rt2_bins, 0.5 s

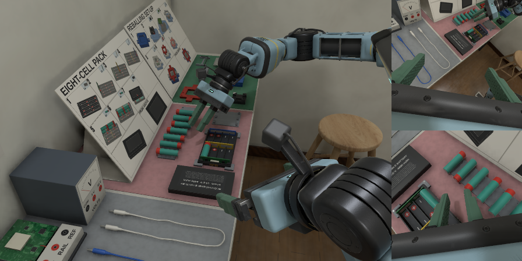R 652 -84 63, 43 53 -73, 80 -60 4, 27. L 460 350 272, 45 -67 -59, -79 -61 9, 110. Base. Camera 468 725 634, 18 -79 -58, -98 -21 -2

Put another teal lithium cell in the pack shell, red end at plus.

0 150 98 128 130 131 56 192 128 128 128 128 128 128 0 128 128 128
